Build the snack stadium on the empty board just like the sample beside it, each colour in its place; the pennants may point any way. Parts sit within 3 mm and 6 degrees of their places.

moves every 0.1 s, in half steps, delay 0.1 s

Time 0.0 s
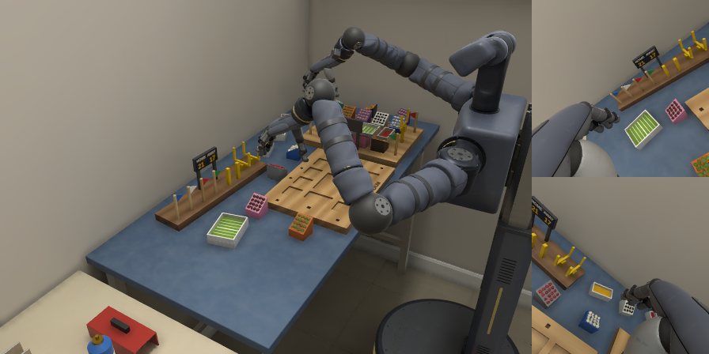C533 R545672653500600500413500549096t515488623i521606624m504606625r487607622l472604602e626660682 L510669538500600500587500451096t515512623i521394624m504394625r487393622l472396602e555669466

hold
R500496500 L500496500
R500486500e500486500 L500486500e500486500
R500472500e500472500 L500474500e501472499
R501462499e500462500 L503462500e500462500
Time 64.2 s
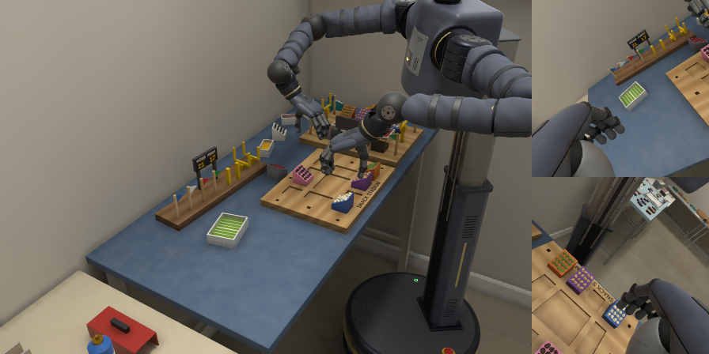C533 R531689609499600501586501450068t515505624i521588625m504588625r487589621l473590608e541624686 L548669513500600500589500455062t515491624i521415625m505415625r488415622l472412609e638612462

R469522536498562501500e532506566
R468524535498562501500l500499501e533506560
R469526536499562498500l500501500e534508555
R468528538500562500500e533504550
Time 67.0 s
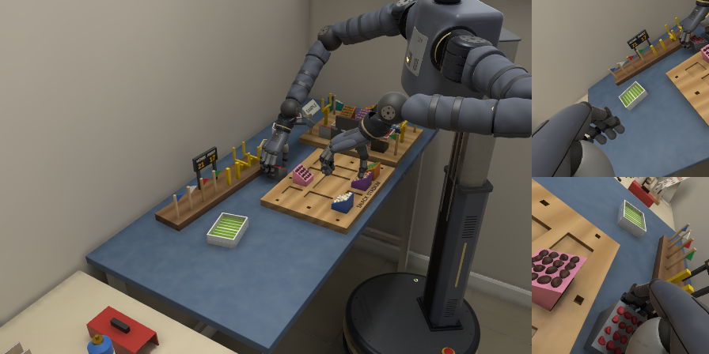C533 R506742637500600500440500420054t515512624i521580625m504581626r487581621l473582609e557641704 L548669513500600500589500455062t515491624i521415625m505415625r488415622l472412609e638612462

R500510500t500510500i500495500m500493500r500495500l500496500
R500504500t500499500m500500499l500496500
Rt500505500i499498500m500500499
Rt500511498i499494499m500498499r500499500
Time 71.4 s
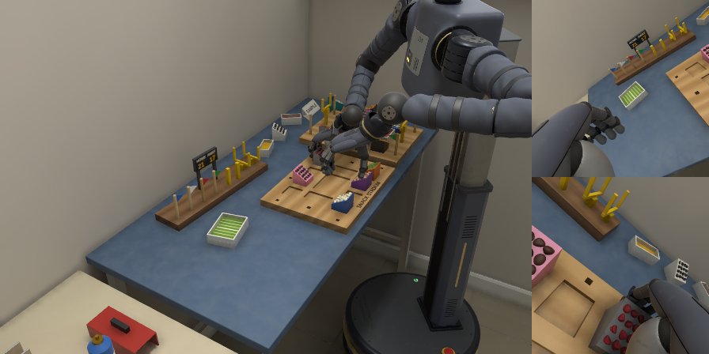C533 R547738650501600501415500552049t515514624i521578625m504578625r488578622l473574609e595668710 L548669513500600500589500455062t515491624i521415625m505415625r488415622l472412609e638612462

R498500501500500500500
hold
hold
hold
R500500500
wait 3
Rt500510499i501494499m500497499r499498500
Rt500503500i500498500m500499500r500499500
Rt500499500i500501500m500501500r500501500l500501500
Rt500498500i500503500m500503500r501503500l500503500
Rt500497500i500504500m500504500r500504500l500504500
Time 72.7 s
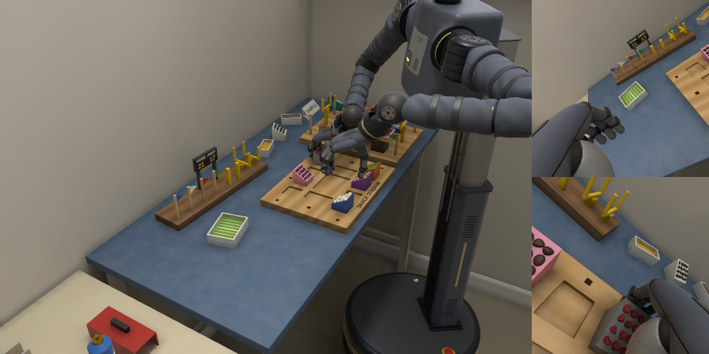C533 R547738650501600501415500552053t515512624i521579625m504580625r487579622l473575609e595668710 L548669513500600500589500455062t515491624i521415625m505415625r488415622l472412609e638612462

Rt500496500i500505500m500505500r500505500l500506500
Rt500497500m500504500r500504500l501508500
Ri500503500r500503500
hold
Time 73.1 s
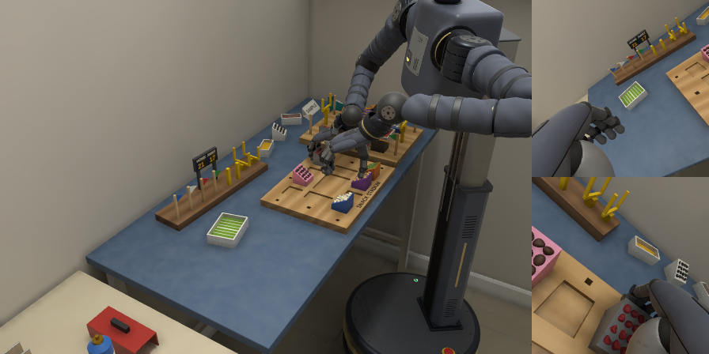C533 R547738650501600501415500552062t515508624i521585625m504585625r488585622l473585609e595669710 L548669513500600500589500455062t515491624i521415625m505415625r488415622l472412609e638612462

Rl500503500
hold
Rt500501500l499502500
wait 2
R500466500
R502430503500502500500
R505408518500508500500
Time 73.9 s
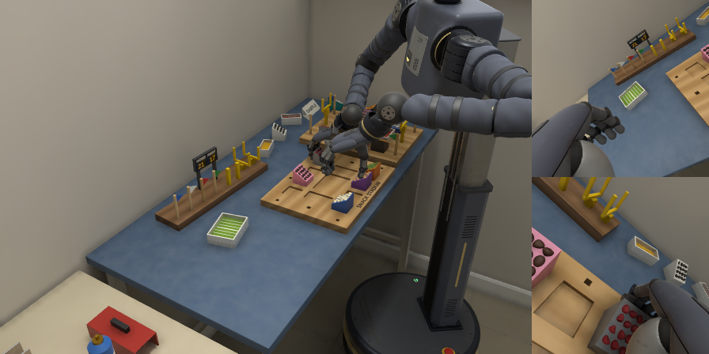C533 R547733650501600501415500552061t515509624i521585625m504585625r488585622l472587609e595667712 L548669513500600500589500455062t515491624i521415625m505415625r488415622l472412609e638612462

R509400537499516498500t500496500i500504500m500504500r500504500l500504500e495462535
R513410567500528500500e506448547
R518430595500540500500t500497500i500503500e522438555
R522448611500548500500e532428559
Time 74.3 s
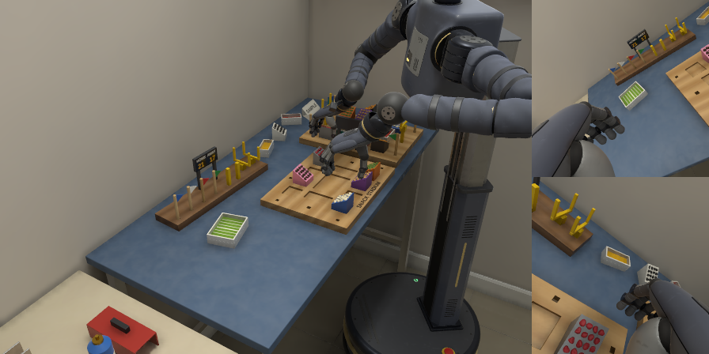C533 R550711664500600500428500569068t515506624i521588625m504588625r487589622l472591609e597656722 L548669513500600500589500455062t515491624i521415625m505415625r488415622l472412609e638612462

R525460615502550499500e532418559
R523468616502550499500e534408555
R522474617500550500500
R524480618500550500500
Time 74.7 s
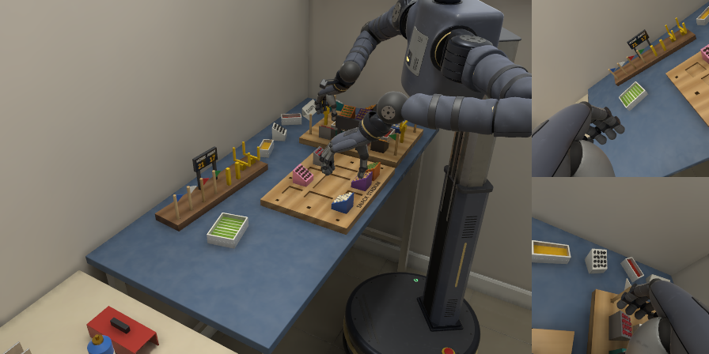C533 R555705686501600500454501589068t515506624i521588625m504589625r487589622l472591609e605635734 L548669513500600500589500455062t515491624i521415625m505415625r488415622l472412609e638612462

R525482619502550499500
R524486620502552499500
R523490619500552500500
R524494618500550500500
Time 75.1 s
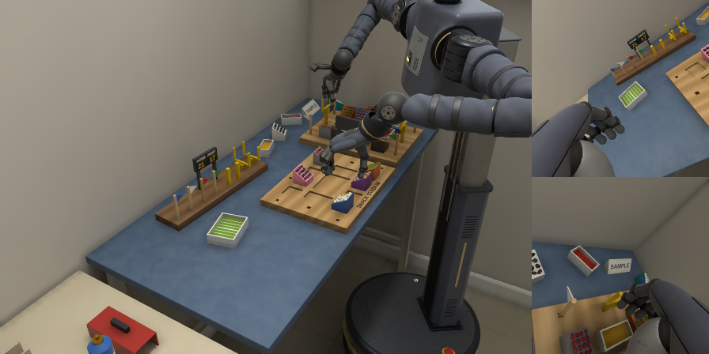C533 R561701716500600499497501600068t515506624i521588625m504589625r487589622l472591609e608610738 L548669513500600500589500455062t515491624i521415625m505415625r488415622l472412609e638612462

R525498619502550499500
R524500620502552499500
R524504620500552500500
R525508619500550500500
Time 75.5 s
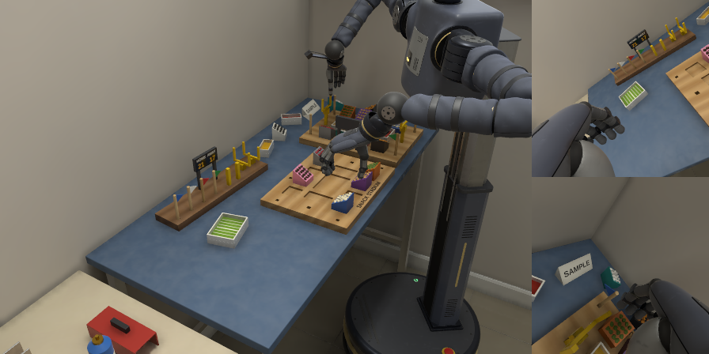C533 R565701739500600499531501595068t515506624i521588625m504589625r487589622l472591609e610596737 L548669513500600500589500455062t515491624i521415625m505415625r488415622l472412609e638612462

R525512619502550499500
R524518618502550499500
R523524616502550499500
R522534614502550499500
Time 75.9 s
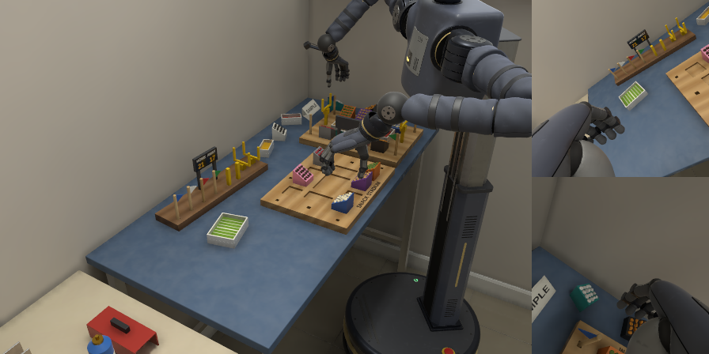C533 R571704765500600499564500577068t515506624i521588625m504589625r487589622l472591609e610601738 L548669513500600500589500455062t515491624i521415625m505415625r488415622l472412609e638612462

R521546610503546500500
R518562588503536500500
R514574561502526499500
R509572530502514499500
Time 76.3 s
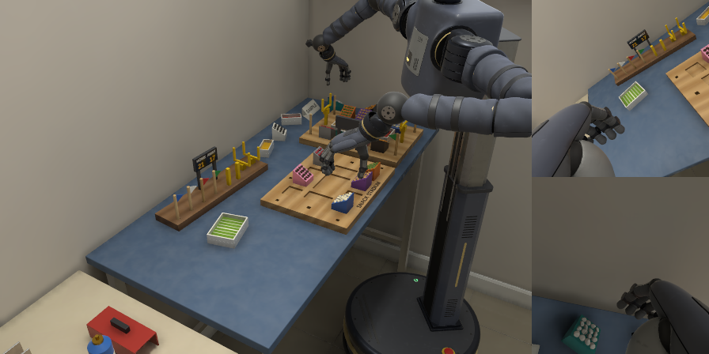C533 R575718787500600499586501551068t515506624i521588625m504589625r487589622l472591609e607623737 L548669513500600500589500455062t515491624i521415625m505415625r488415622l472412609e638612463

R503560508
R500532500
R499510498
hold
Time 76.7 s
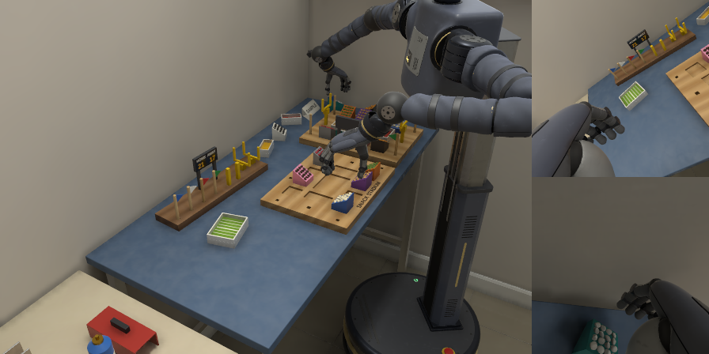C533 R576726788500600500587500549068t515506624i521588625m504589625r487589622l472591609e605632735 L548669513500600500589500455062t515491624i521415625m505415625r488415622l472412609e638612462

hold
hold
hold
Re510512497
Re517520496
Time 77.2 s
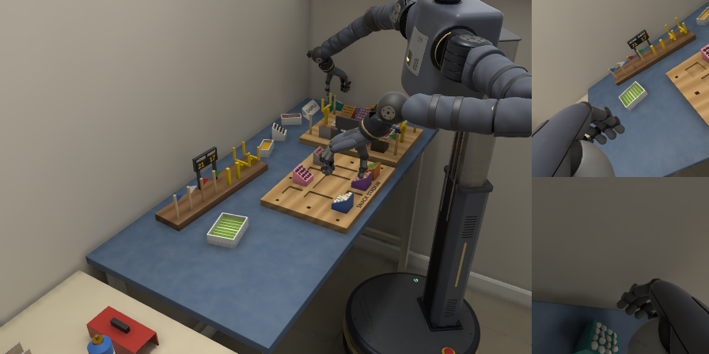C533 R575726788500600500587500550068t515506624i521588625m504589625r487589622l472591609e605633735 L548669513500600500589500455062t515491624i521415625m505415625r488415622l472412609e638612462

Re518524495
Re517526493
Re516528491
Re515530490
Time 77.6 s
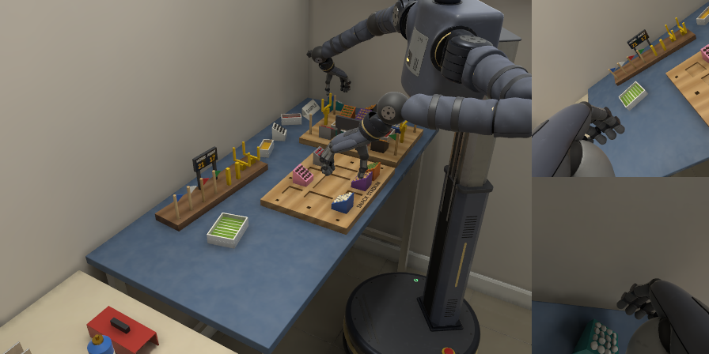C533 R576726788500600500587500550068t515506624i521588625m504589625r487589622l472591609e609638733 L548669513500600500589500455062t515491624i521415625m505415625r488415622l472412609e638612462

Re515534487
Re513540484
Re510538483
Re508538480
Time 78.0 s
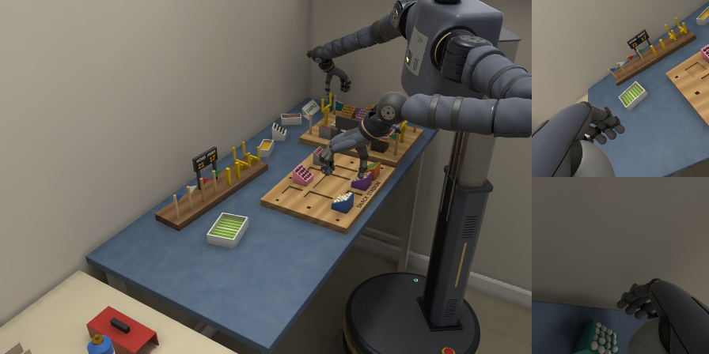C533 R576726788500600500587500550068t515506624i521588625m504589625r487589622l472591609e612646730 L548669513500600500589500455062t515491624i521415625m505415625r488415622l472412609e638612462

Re505540479
Re501540477
Re497540475
Re493540473
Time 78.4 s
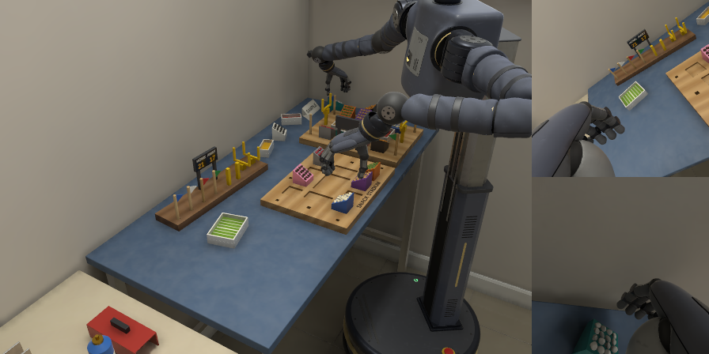C533 R576726788500600500587500550068t515506624i521588625m504589625r487589622l472591609e612655725 L548669513500600500589500455062t515491624i521415625m505415625r488415622l472412609e638612462

R500500500e489538471
Re486536470
Re485532472
hold
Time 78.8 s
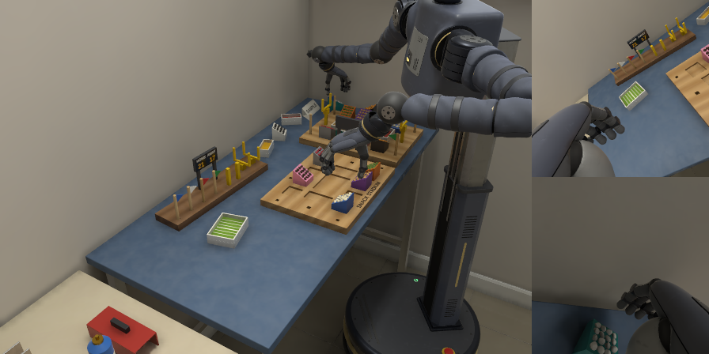C533 R576726788500600500587500550068t515506624i521588625m504589625r487589622l472591609e609663719 L548669513500600500589500455062t515491624i521415625m505415625r488415622l472412609e638612462

R500500500
hold
hold
hold
R502516499
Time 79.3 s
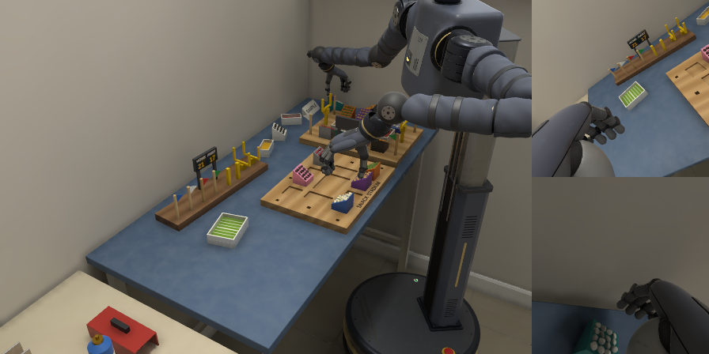C533 R576726788500600500587500550068t515506624i521588625m504589625r487589622l472591609e609663719 L548669513500600500589500455062t515491624i521415625m505415625r488415622l472412609e638612462

R500534497
R500546497500500503500
R500548500
R502548499
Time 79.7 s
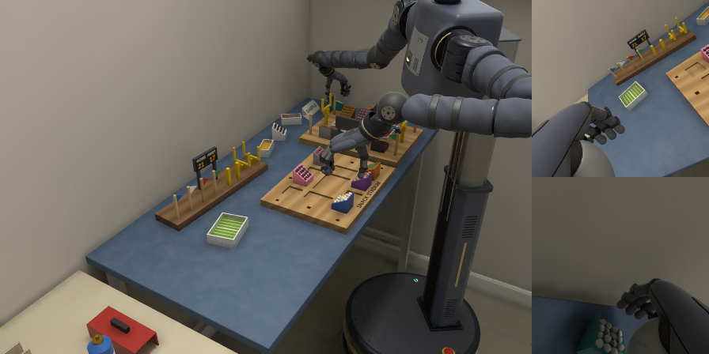C533 R576734788499600500587501550068t515506624i521588625m504589625r487589622l472591609e606664717 L548669513500600500589500455062t515491624i521415625m505415625r488415622l472412609e638612462

R499540498t500505500i500495500m500496500r500496500l500495501
R500530500t500513500i500488500m500488500r500488500l500486501
R500520500i500488500r500488500
R500510500t500501500i500499500m501500500r500494500l500496499
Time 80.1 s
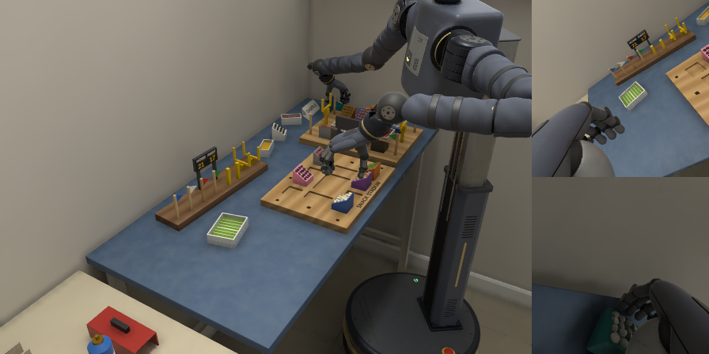C533 R576742788499600500587501550054t515513624i521581625m504582626r487582622l472581610e601664716 L548669513500600500589500455062t515491624i521415625m505415625r488415622l472412609e638612462

Rt501504500i500499500m501502500l500501499
Rt501510499i500497500m500500499
Rt501514498i500494499m500497499r500498500
hold
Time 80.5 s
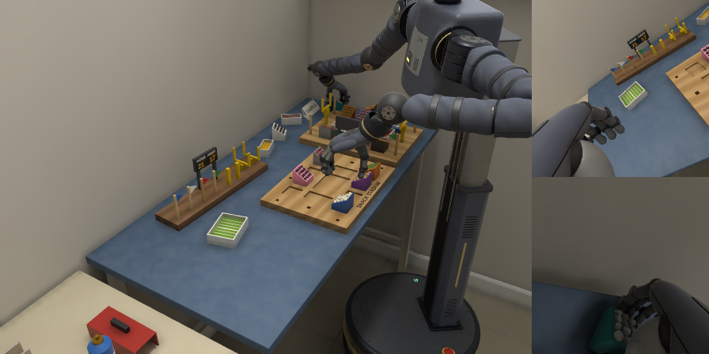C533 R576743788499600500587501550051t515515624i521580625m504581625r487580622l472580609e600664716 L548669513500600500589500455062t515491624i521415625m505415625r488415622l472412609e638612462

Rt500514498i499490499m500495500l500497500
R500494500
R501464502
R501430502r500497499
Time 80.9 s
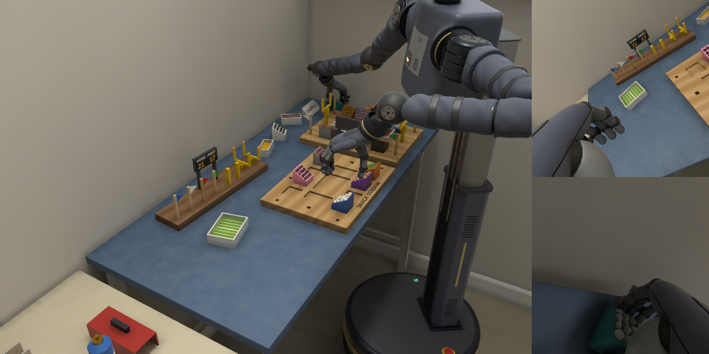C533 R576740788499600500587501550049t516515624i521580625m504580625r487579622l472577609e603665716 L548669513500600500589500455062t515491624i521415625m505415625r488415622l472412609e638612462

R501398502i500491499
R499384498499496498500
R483396490499478498500
R465420481500460500500
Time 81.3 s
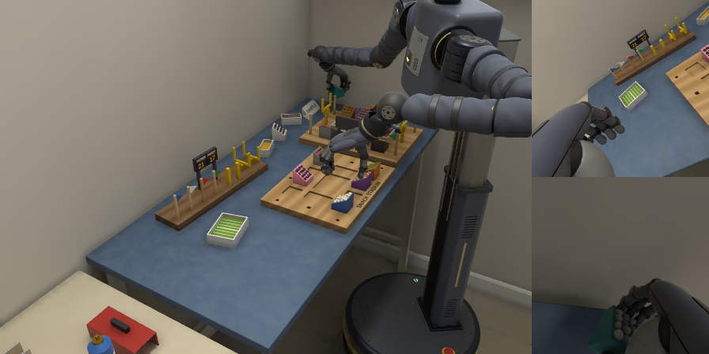C533 R575719788500600500585500553049t516515624i521580625m504580625r487579621l472577609e614663719 L548669513500600500589500455062t515491624i521415625m505415625r488415622l472412609e638612462

R454450474500446500500
R450472471500438500500
R450484467498434501500
R453486465498434501500e540490504
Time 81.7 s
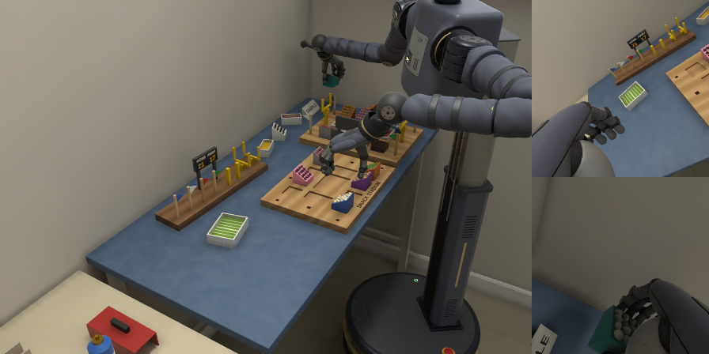C533 R565710782500600500556500583049t516515624i521580625m504580625r487579621l472577609e622662720 L548669513500600500589500455062t515491624i521415625m505415625r488415622l472412609e638612462

R455488464500434500500
R456488462500434500500
R457492460500436500500t499514498
R458492458498436501500
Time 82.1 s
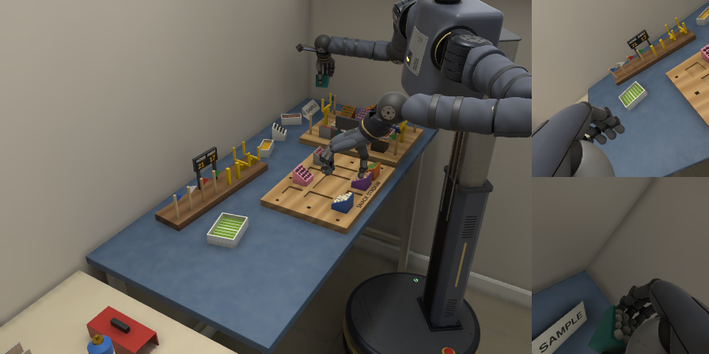C533 R555707774500600500509500600049t516515624i521580625m504580625r487579621l472577609e630660720 L548669513500600500589500455062t515491624i521415625m505415625r488415622l472412609e638612462

R462494456498434501500e533480509
R465494454501434502500e531476510
R467494453500436500500
R468494451498436501500
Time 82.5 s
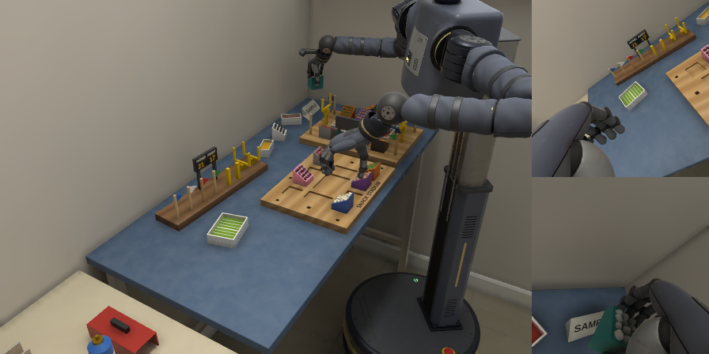C533 R547706764500600500460500591049t515515624i521580625m504580625r487579621l472577609e636655722 L548669513500600500589500455062t515491624i521415625m505415625r488415622l472412609e638612462

R469496449498434501500
R472496446500434500500
R474496445500434500500e508462521
R475498444498436501500e502458523
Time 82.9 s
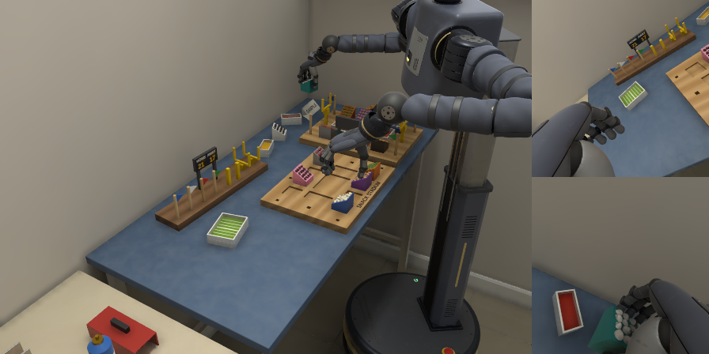C533 R540705752501600500420500561049t515515624i521580625m504580625r487579621l472577609e639649726 L548669513500600500589500455062t515491624i521415625m505415625r488415622l472412609e638612462

R477498440498436501500e495458523
R479498439498434501500
R481500438500434500500
R482500437500434500500
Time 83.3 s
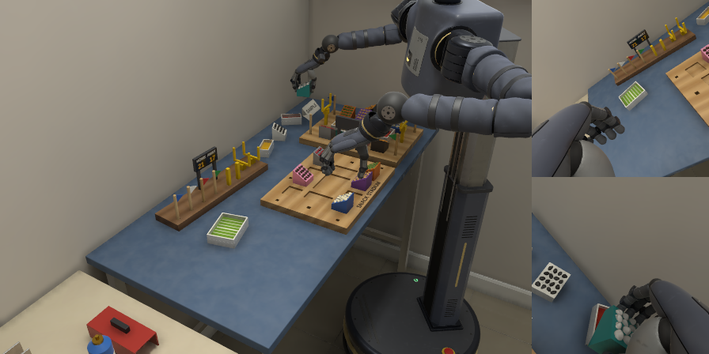C533 R535705737500600501400500509049t515515624i521580625m504580625r487579621l472577609e636639731 L548669513500600500589500455062t515491624i521415625m505415625r488415622l472412609e638612462

R485500434498434501500
R488502430497436500500
R489502429499436498500
R491502428500434500500
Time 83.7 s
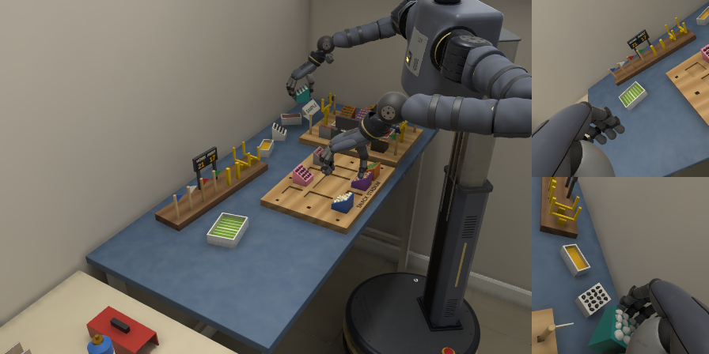C533 R532705722500600500408500460049t515515624i521580625m504580625r487579621l472577609e629635734 L548669513500600500589500455062t515491624i521415625m505415625r488415622l472412609e638612463

R492502427500434500500t498514498m500496499r501498500
R495502423500434500500
R496502422499434498500
R498504421497434500500
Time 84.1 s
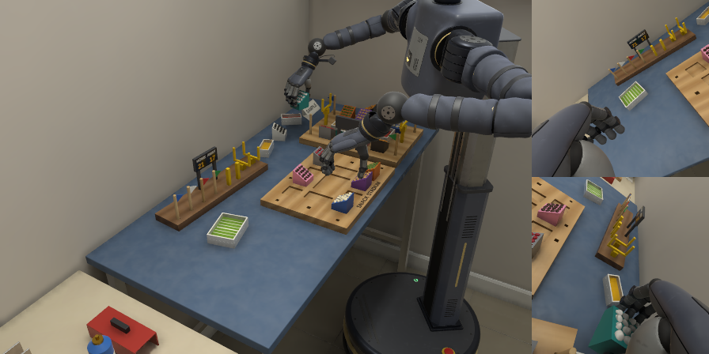C533 R530706707500600501434501425049t514515624i521579625m504580625r488580621l472577609e617635735 L548669513500600500589500455062t515491624i521415625m505415625r488415622l472412609e638612463

R499504420497434500500
R503504417500436500500
R504506416500436500500
R506508412500436500500t501514498i500492499
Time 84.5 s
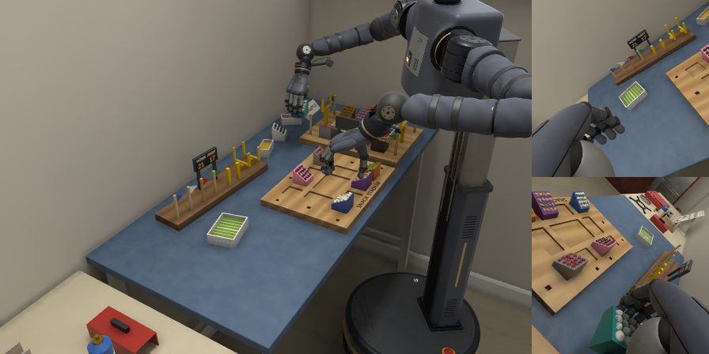C533 R531707687500600500484500401049t514515624i521579625m504580625r488580621l472577609e606646730 L548669513500600500589500455062t515491624i521415625m505415625r488415622l472412609e638612462

R508508411500436500500
R510508410499436498500
R511510409499436498500
R513512408500438500500
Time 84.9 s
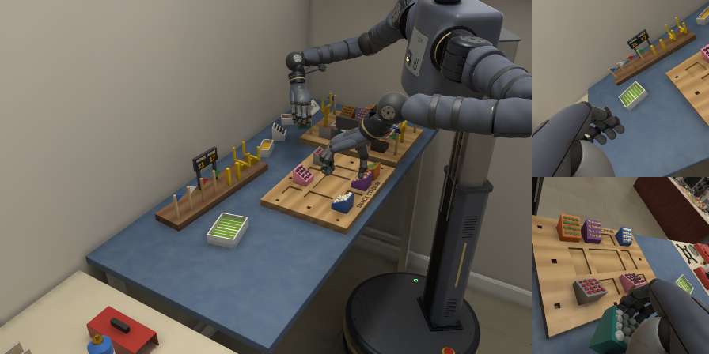C533 R533709670500600500527500404050t514515624i521579625m504580625r488580621l472577609e593657720 L548669513500600500589500455062t515491624i521415625m505415625r488415622l472412609e638612462

R515514406500438500500
R518516404500438500500
R520522403500438500500
R517534407500442500500
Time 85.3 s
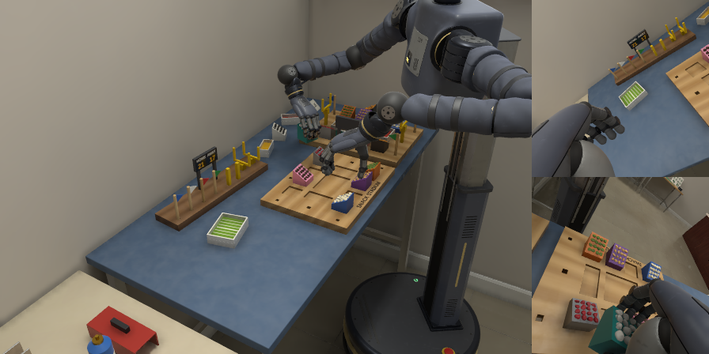C533 R536713649500600500569500427050t514515624i521579625m504580625r488580621l472577609e579665705 L548669513500600500589500455062t515491624i521415625m505415625r488415622l472412609e638612462

R513558435500460500500
R507576465500478500500
R505576489
R502562499
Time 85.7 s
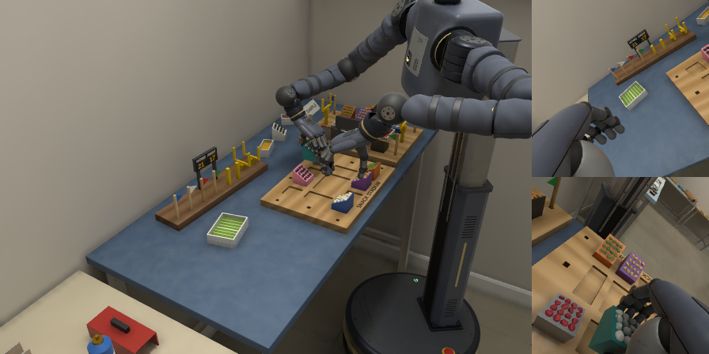C533 R538726636500600501586500448050t514515624i521579625m504580625r488580621l472577609e575670694 L548669513500600500589500455062t515491624i521415625m505415625r488415622l472412609e638612462

R501534502
R501510502498500501500t502514498r500498500
hold
hold
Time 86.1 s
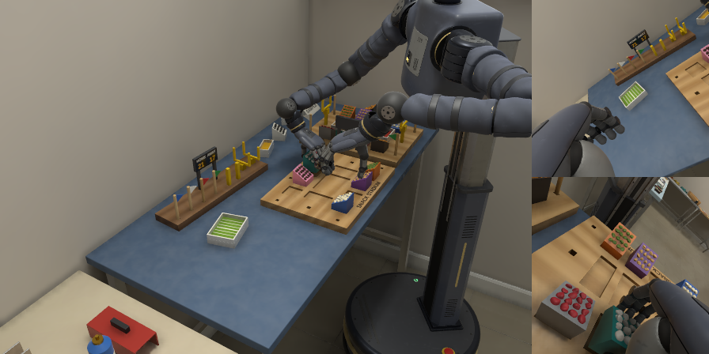C533 R538733637500600500586500448050t515515624i521579625m504580625r488580622l472577609e575671693 L548669513500600500589500455062t515491624i521415625m505415625r488415622l472412609e638612462

hold
R500504500500502500500
R500508500
R502510499502504499500
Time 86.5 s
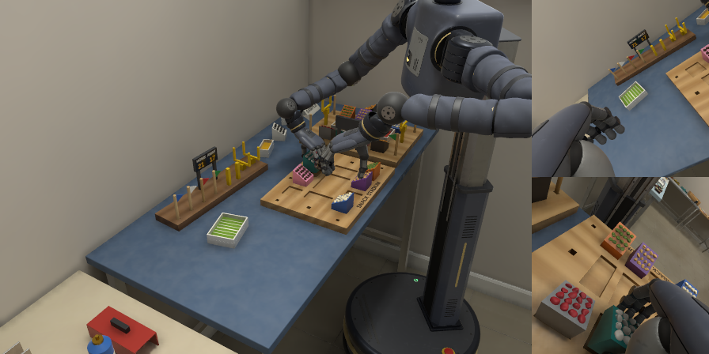C533 R538733636500600500585500447050t516515624i521579625m504580625r488579622l472577609e576671693 L548669513500600500589500455062t515491624i521415625m505415625r488415622l472412609e638612462

R500510497503504500500
R500510497
R500510500
R501510502
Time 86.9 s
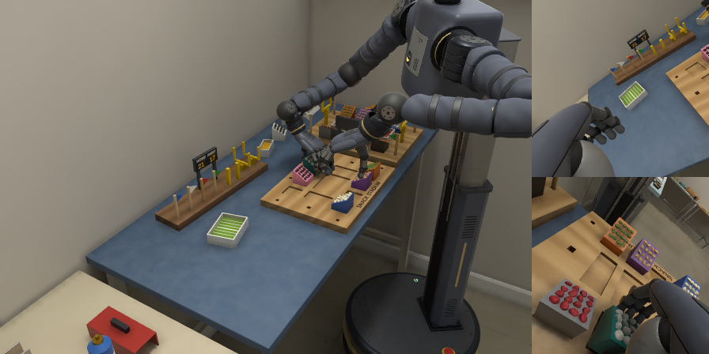C533 R538736636499600501584501446050t516515624i521579625m504580625r488579622l472577609e576672692 L548669513500600500589500455062t515491624i521415625m505415625r488415622l472412609e638612462

R500508500
R500508500
R500510500
Rt499514498
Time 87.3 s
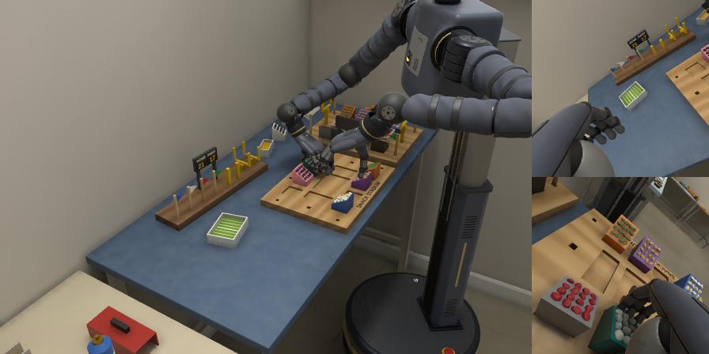C533 R539738636499600501584501446050t516515624i521579625m504580625r488579622l472577609e576672691 L548669513500600500589500455062t515491624i521415625m505415625r488415622l472412609e638612462

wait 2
R500502500t500510499i500494500m500497499
Rt500503500i500498500m500499500r500499500
Rt500499500i500501500m500501500r500501500l500501500
Rt500498500i500502500m500502500r500503500l500503500
Rt500497500i500504500m500504500r500504500l500504500
Rt500495500i500505500m500505500r500505500l500506500
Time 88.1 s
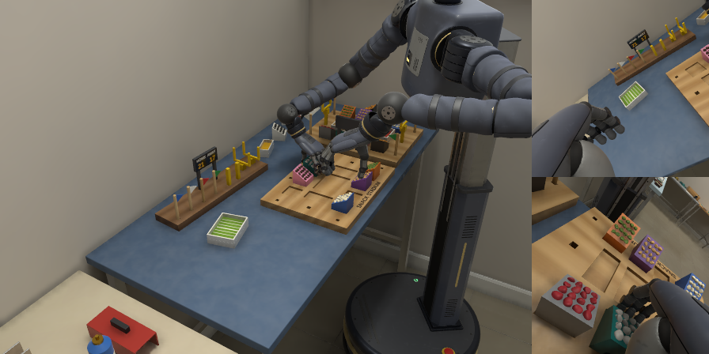C533 R538739636499600501584501446056t515512624i521583625m504583625r488583622l472580609e576672691 L548669513500600500589500455062t515491624i521415625m505415625r488415622l472412609e638612462

Ri500503500m500503500l500509500
Rl500507500
Rt500499500
hold
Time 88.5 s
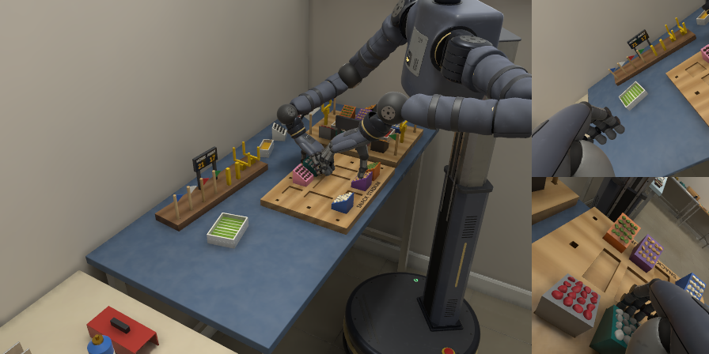C533 R539738636499600501584501446062t515508624i521585625m504585625r487585622l472588609e576672691 L548669513500600500589500455062t515491624i521415625m505415625r488415622l472412609e638612462

hold
R500466500
R501428504500502500500
R502408520500510500500
R507404541500522500500t500497500i500503500m500504500r500504500l501501500
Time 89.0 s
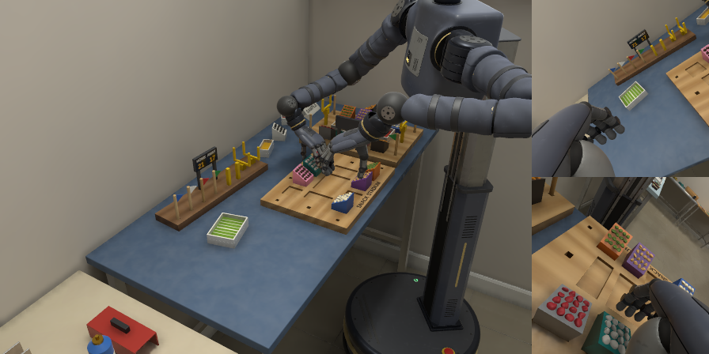C533 R539723639499600501581501441062t515508624i521585625m504585625r487585622l472588609e577669697 L548669513500600500589500455062t515491624i521415625m505415625r488415622l472412609e638612462

R515420570499536498500
R521442593499550498500i500503500r500503500
R527458604499556498500
R528468605500558500500
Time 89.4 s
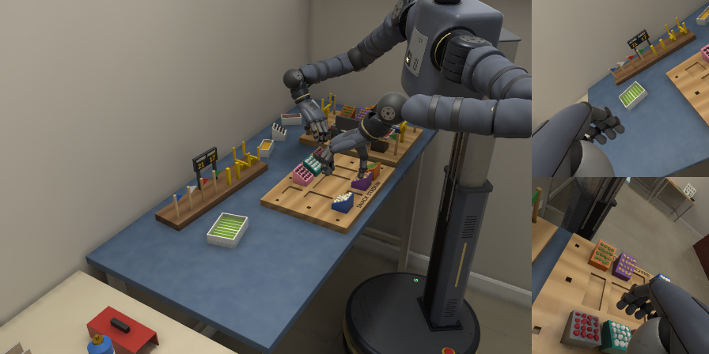C533 R543711656500600501558501419068t515506624i521588625m504589625r487589622l473589609e590660716 L548669513500600500589500455062t515491624i521415625m505415625r488415622l472412609e638612462

R530476604500560500500
R530480598499558498500
R530484587499552498500e568382565
R528488574500546500500e536350555
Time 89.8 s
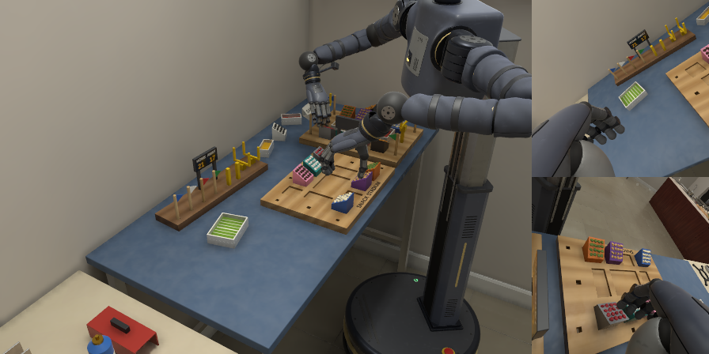C533 R550707677501600500519500402068t515506624i521588625m504589625r487589622l473589609e609638733 L548669513500600500589500455062t515491624i521415625m505415625r488415622l472412609e638612462

R526492565500542500500e499320540
R524494561500540500500e466314514
R522496563500538500500e462348495
R522494563503540500500e487398489
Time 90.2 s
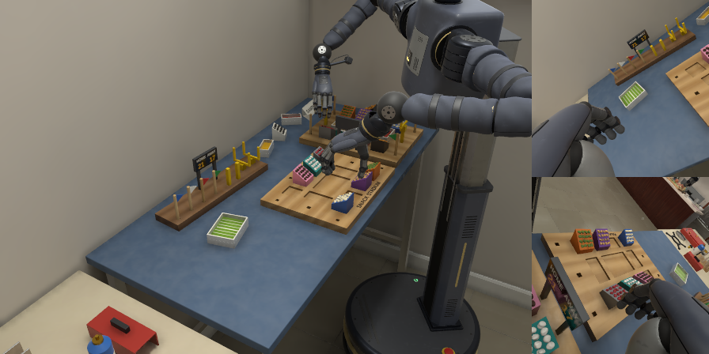C533 R556705693501600500485500401068t515506624i521588625m504589625r487589622l473589609e605602738 L548669513500600500589500455062t515491624i521415625m505415625r488415622l472412609e638612462

R523494557501538502500e509438491
R525496553500534500500
R527500552500532500500
R525498549500532500500
